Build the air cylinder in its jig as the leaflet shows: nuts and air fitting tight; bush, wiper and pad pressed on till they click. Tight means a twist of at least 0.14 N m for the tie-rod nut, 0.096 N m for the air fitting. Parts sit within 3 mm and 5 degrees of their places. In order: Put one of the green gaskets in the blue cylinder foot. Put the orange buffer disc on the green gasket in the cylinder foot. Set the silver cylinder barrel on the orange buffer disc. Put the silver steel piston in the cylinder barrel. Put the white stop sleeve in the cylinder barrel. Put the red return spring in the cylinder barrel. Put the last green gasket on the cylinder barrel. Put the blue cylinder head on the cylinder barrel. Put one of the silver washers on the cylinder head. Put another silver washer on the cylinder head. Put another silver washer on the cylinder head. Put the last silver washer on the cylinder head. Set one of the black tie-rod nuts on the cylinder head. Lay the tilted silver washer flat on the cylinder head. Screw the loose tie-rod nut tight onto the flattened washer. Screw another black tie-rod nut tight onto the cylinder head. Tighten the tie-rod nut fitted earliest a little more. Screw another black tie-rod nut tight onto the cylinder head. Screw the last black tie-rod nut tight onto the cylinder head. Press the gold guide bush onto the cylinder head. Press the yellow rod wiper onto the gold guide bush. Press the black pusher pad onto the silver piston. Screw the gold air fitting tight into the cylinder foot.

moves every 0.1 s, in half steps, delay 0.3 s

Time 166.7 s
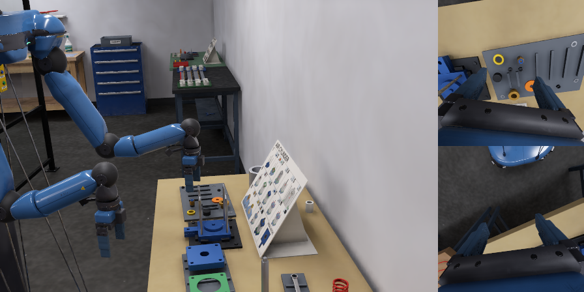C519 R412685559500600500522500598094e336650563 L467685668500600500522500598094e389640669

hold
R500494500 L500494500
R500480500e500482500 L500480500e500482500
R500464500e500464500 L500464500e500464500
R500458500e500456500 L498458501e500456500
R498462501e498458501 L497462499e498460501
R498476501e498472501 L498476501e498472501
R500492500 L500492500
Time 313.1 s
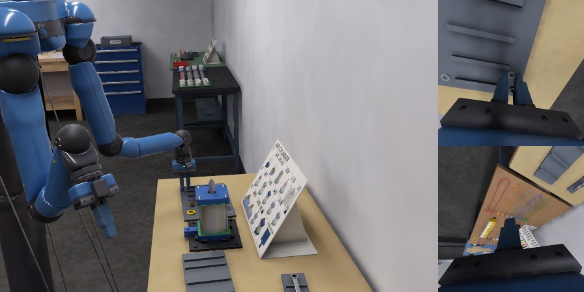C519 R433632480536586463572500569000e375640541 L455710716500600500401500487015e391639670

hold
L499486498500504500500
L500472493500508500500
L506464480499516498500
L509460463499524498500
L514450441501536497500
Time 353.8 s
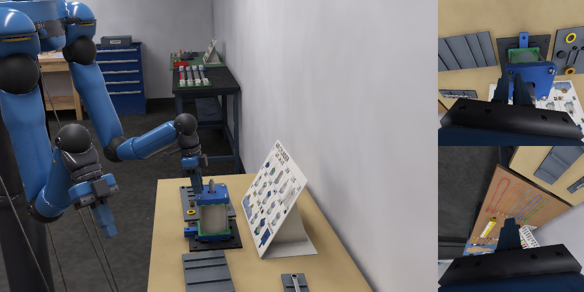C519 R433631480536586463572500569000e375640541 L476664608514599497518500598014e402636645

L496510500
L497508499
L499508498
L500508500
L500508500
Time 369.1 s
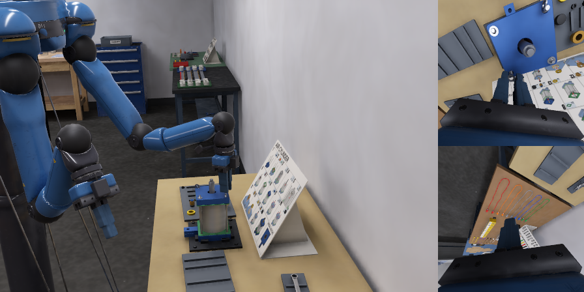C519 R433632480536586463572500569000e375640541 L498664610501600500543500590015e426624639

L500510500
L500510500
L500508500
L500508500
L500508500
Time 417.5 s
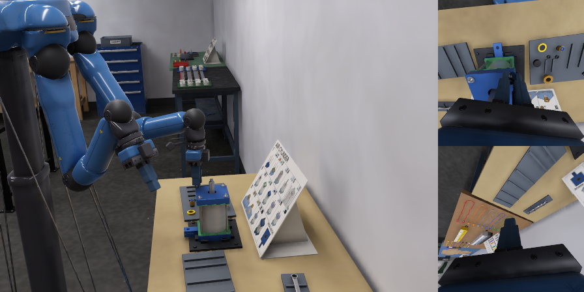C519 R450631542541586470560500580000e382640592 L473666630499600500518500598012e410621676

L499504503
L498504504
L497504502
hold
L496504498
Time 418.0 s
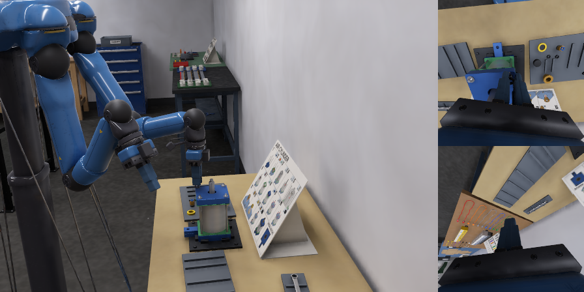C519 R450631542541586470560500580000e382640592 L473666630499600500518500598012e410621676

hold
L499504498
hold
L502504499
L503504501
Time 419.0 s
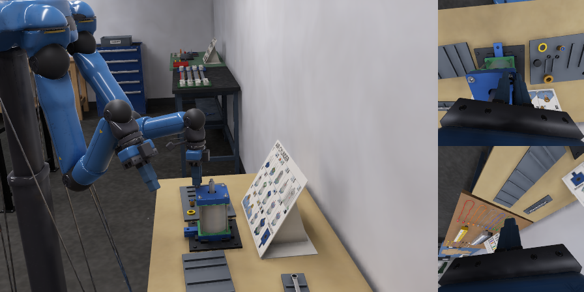C519 R450631542541586470560500580000e382640592 L473666630499600500518500598012e410621676

hold
L503504501
hold
L501504502
L500504504
L498504504
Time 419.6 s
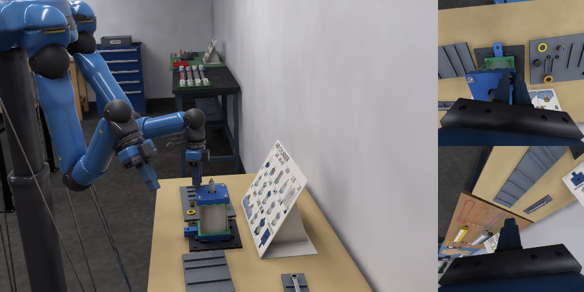C519 R450631542541586470560500580000e382640592 L473666630499600500518500598012e410621676

L495504503
L493504500
L493504497
L495504496
L500504496
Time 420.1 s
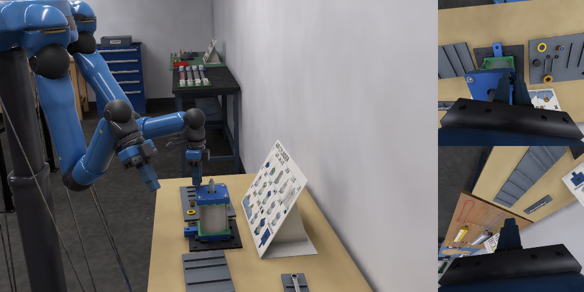C519 R450631542541586470560500580000e382640592 L473666631500600500518501598012e410622677

L502504496
L504504500
L507504503
L505504504
L499504503
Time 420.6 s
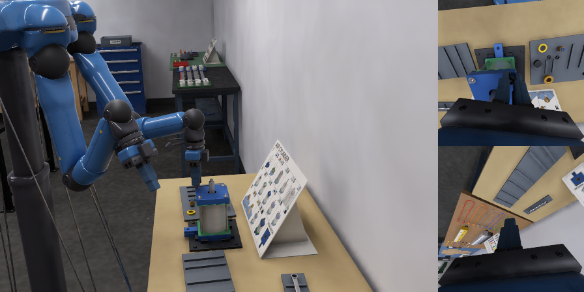C519 R450631542541586470560500580000e382640592 L473666629499600500518500598012e410621676

L497504502
L497504502
hold
hold
hold
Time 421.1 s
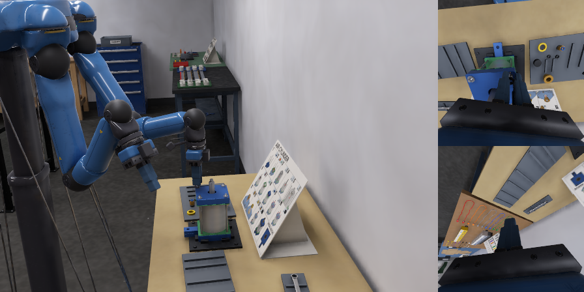C519 R450631542541586470560500580000e382640592 L473666630499600500518501598012e410621676

L500504500
L500500500
L500494500
L500490500
hold
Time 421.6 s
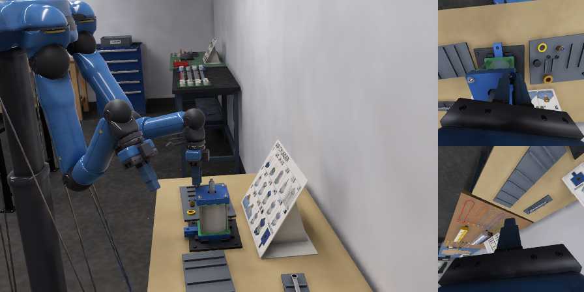C519 R450631542541586470560500580000e382640592 L473666630499600500518500598012e410621676

hold
hold
L500494481
L502488463501500497500
L503488453
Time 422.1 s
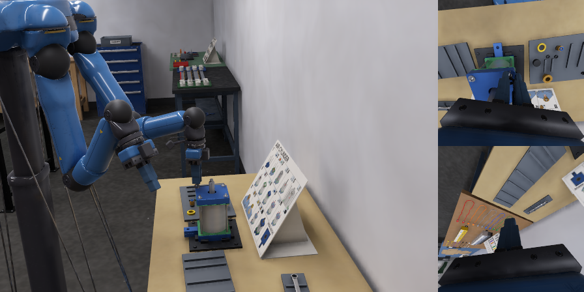C519 R450631542541586470560500580000e382640592 L473665630499600500518500598012e410621676

L501496454
L501510468
L501522487
L501518497
hold
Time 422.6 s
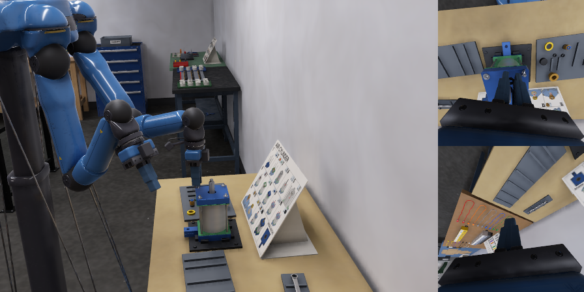C519 R450632542541586470560500580000e382640592 L474663620500600500518500598012e412616670

hold
hold
hold
hold
hold
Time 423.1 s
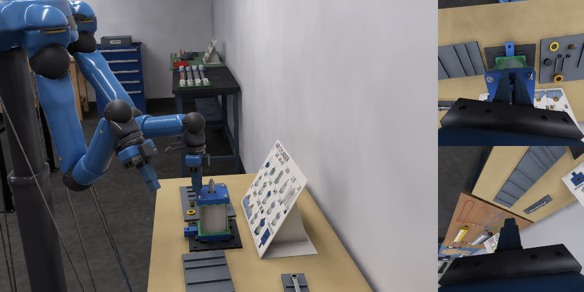C519 R450631542541586470560500580000e382640592 L474666619500600500518500598012e412616670

hold
hold
L500502500
L500506500
L502508499
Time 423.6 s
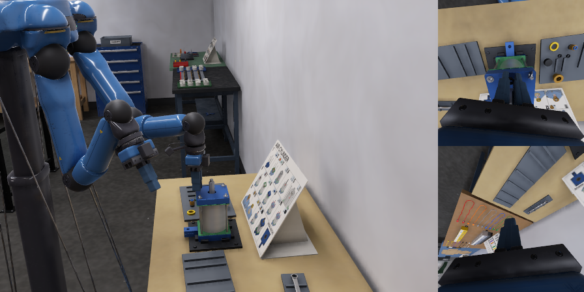C519 R450631542541586470560500580000e382640592 L474666619500600500518500598012e412616670

L502508499
L500508500
L500510500
L500508500
hold
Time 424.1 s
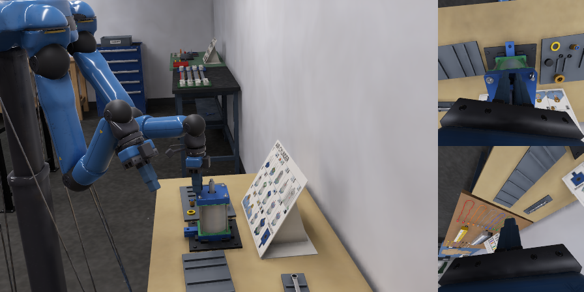C519 R450632542541586470560500580000e382640592 L474668619500600500518500598012e412616670

hold
L498500501500500500514
L498500501500500500507
L500500500
L500502500
hold
L500502500500500500475
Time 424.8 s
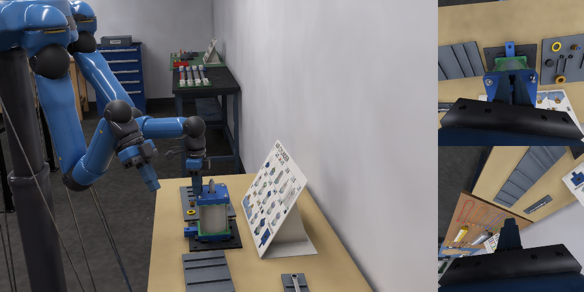C519 R450631542541586470560500580000e382640592 L474669619500600500518500598025e412616670

hold
hold
hold
hold
hold
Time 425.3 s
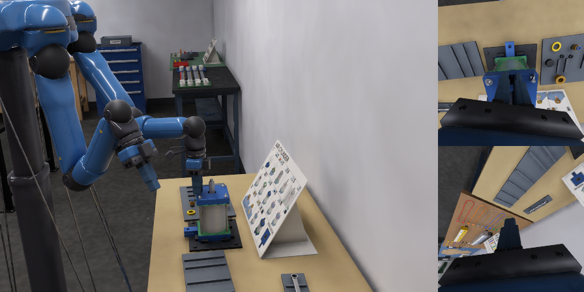C519 R450631542541586470560500580000e382640592 L474670619500600500518500598012e412616670

L498488501
L499474506
L500464514
L497464528
L497476543
L497492550
L497508535
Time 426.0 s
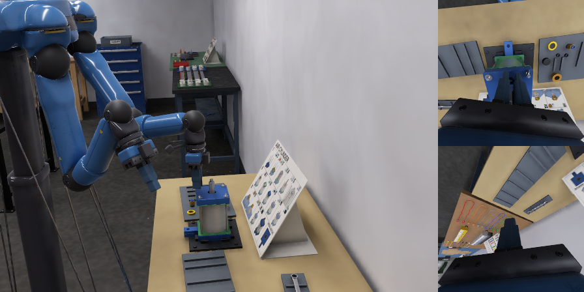C519 R450632542541586470560500580000e382640592 L474663622501600500518500598012e412618672

L499516517
L500512507500500500500
hold
L499500498
hold
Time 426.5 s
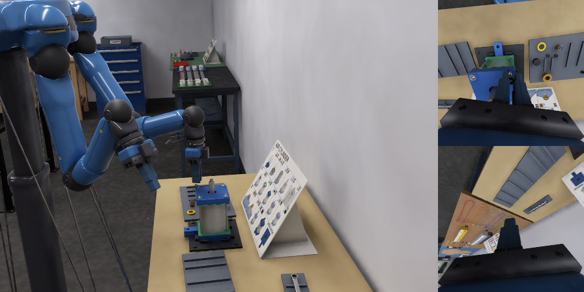C519 R450631542541586470560500580000e382640592 L473664630500600500518500598012e410621676

L503500501
L522498500
L542498502
L552500502
L550504501500500500500
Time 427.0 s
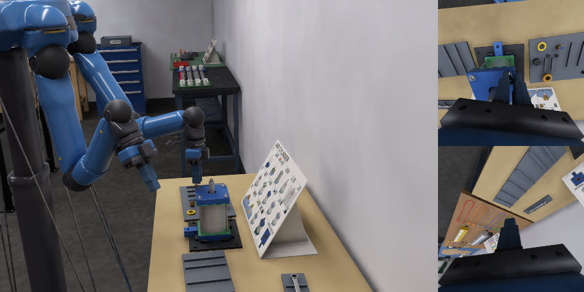C519 R450631542541586470560500580000e382640592 L474664630500600500518500598012e410621676

L533514500
L513522501
L501516502
hold
hold
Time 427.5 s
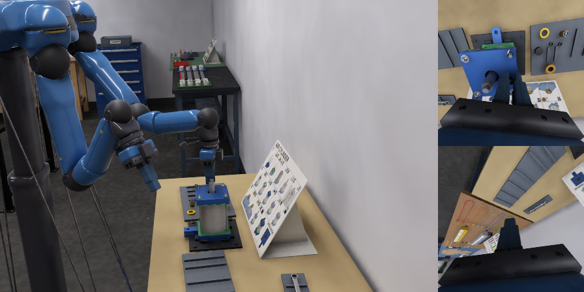C519 R450632542541586470560500580000e382640592 L485667630500600500518500598012e418614674

hold
hold
L500504500
L500506500
L500506500
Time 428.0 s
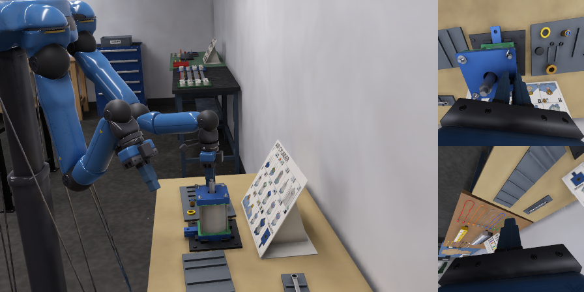C519 R450631542541586470560500580000e382640592 L485668630500600500518500598012e418614674

L500504500
hold
L498502501
hold
hold
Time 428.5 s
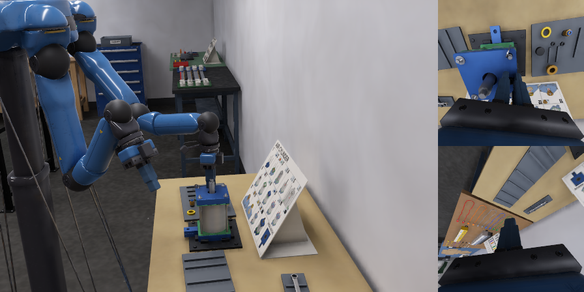C519 R450631542541586470560500580000e382640592 L485669630500600500518500598012e418614674

L500498500500500500515
L500494500500500500509
L500476500
L496456500500498500510
L482462498500488500500
L466478496501476502500
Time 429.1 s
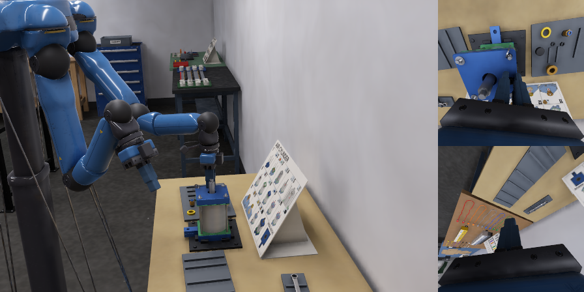C519 R450632542541586470560500580000e382640592 L485668631500600500518500598015e418614674

L455490496501468502500
L452498496500466500500
L456500495500468500500
L465500497500474500500
L480500499501486502500
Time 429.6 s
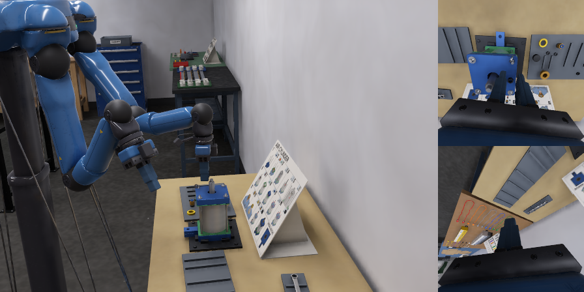C519 R450632542541586470560500580000e382640592 L479661630500600500502500600022e414617675

hold
L500500500500500500504
hold
hold
hold
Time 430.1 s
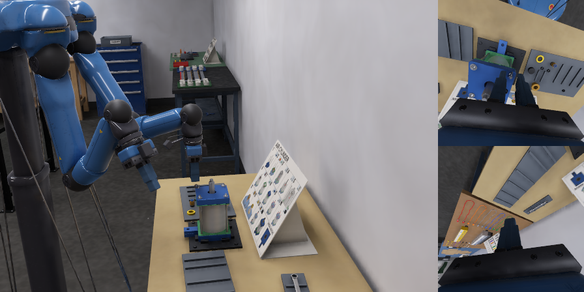C519 R450631542541586470560500580000e382640592 L471661629500600500483500599022e409621675

L500500500500500500504
L500500500500500500497
hold
hold
L499500503500512500500
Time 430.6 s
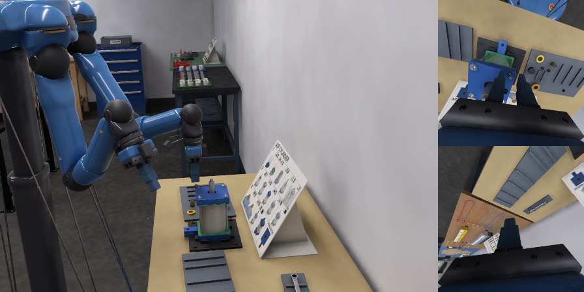C519 R450631542541586470560500580000e382640592 L471661629500600500484500599026e409621675

L498502504500524500500
L497504502500530500500
L497504502500534500497
L497504502500536500500
L497504502498538501497
L498504501498538501500
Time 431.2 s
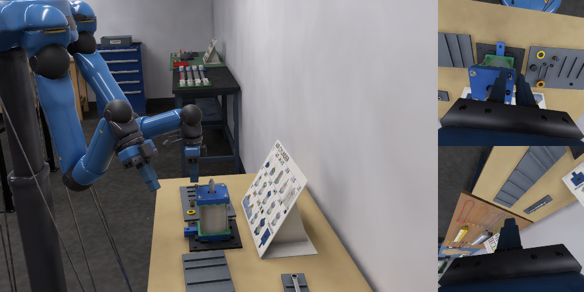C519 R450631542541586470560500580000e382640592 L471662629500600500502500600020e409622676

L498504501500534500500
L497506502500526500500
L497508502500518500500
L498514501500510500500
L498518501500504500503
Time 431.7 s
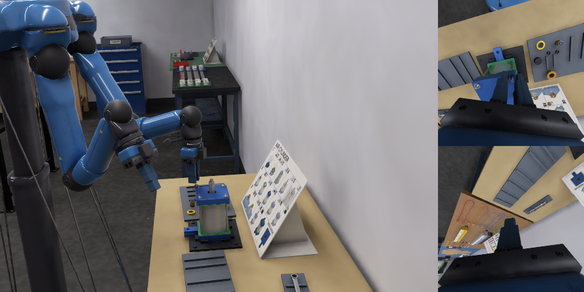C519 R450631542541586470560500580000e382640592 L470664630500600500535500594017e408622677

hold
hold
L500500500500498500497
hold
hold
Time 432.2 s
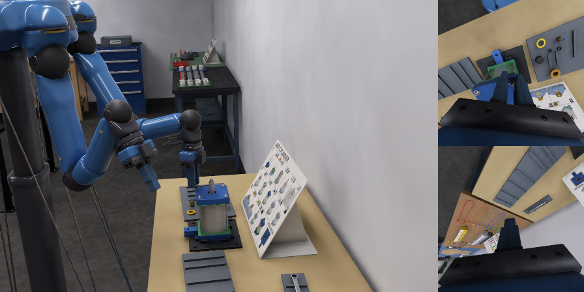C519 R450631542541586470560500580000e382640592 L470667630500600500541501591017e407623677

hold
L500500500500500500497
L500500500500500500497
hold
L500498500500500500497
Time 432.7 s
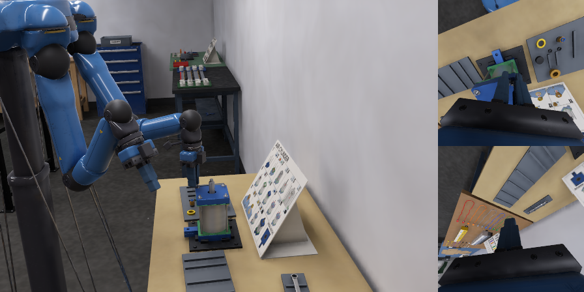C519 R450631542541586470560500580000e382640592 L470667630499600500541500591014e407623677

hold
L500500500500500500497
hold
L498500501500500500497
hold
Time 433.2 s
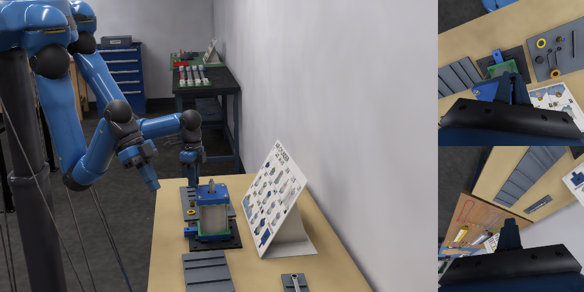C519 R450631542541586470560500580000e382640592 L470667630499600500541500591011e407623677

L500500500500500500497
hold
L500498500500500500497
L500498500500500500497
hold
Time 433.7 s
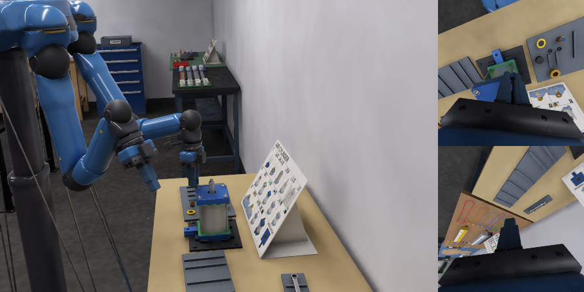C519 R450631542541586470560500580000e382640592 L470667630499600500541500591011e407623677

L498500501500500500497
hold
L500500500
hold
hold
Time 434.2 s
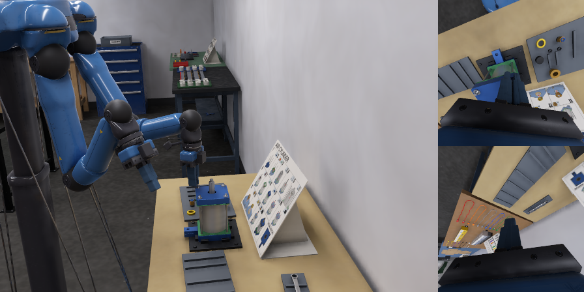C519 R450632542541586470560500580000e382640592 L470667630499600500541500591006e407623677

hold
L501492497497498499500
L503484493493496500500
L505488485483488504500
L507496478476482506500
L508500476474480507500
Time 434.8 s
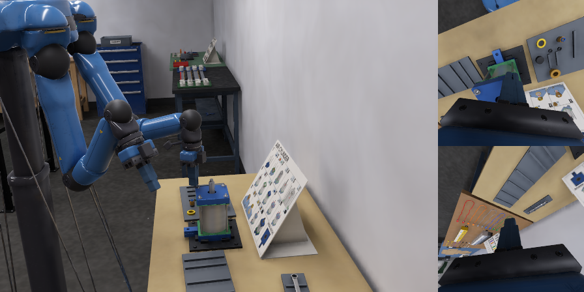C519 R450632542541586470560500580000e382640592 L470666630500600499540501592001e407623677

L510500475472478509500
L509500473471478507500
L510500475471480507500
L507500478476482506500
L506502484482484505500
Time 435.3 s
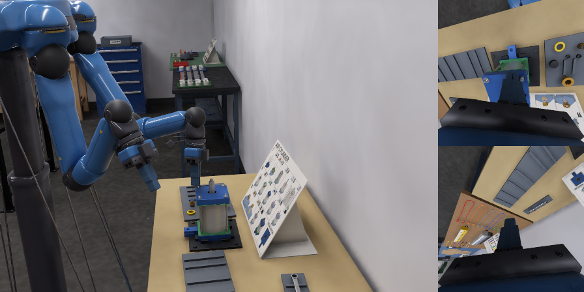C519 R450631542541586470560500580000e382640592 L473665623496597475522526594001e409624681

L503508491488492503500
L501512494496498500500
L499508498
hold
hold
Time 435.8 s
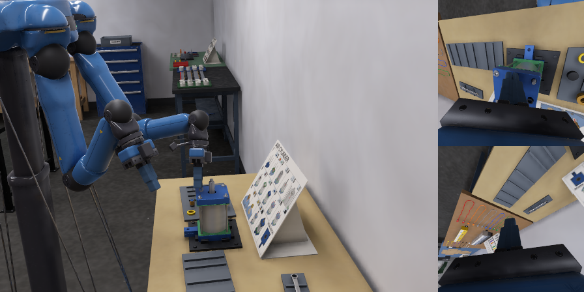C519 R450631542541586470560500580000e382640592 L474666619496591458509542590001e409625683

L500500500500500500509
hold
hold
hold
L501498502
L500490504
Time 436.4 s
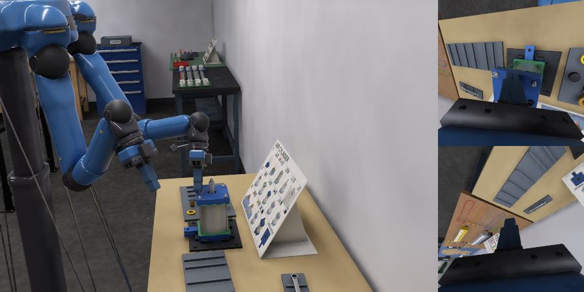C519 R450631542541586470560500580000e382640592 L474667619496591458509542590009e408625683

L500484507
L500484507506500498500
L502488503516500499506
L503490498527500497500
L503490498533500495510
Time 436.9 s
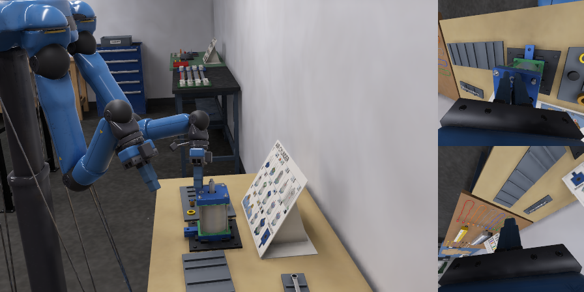C519 R450632542541586470560500580000e382640592 L474665620496591459509542591010e409625683

L503490498536500496500
L506488498534500497505
L504488500531500497500
L503490501525500498500
L500494500513500499500
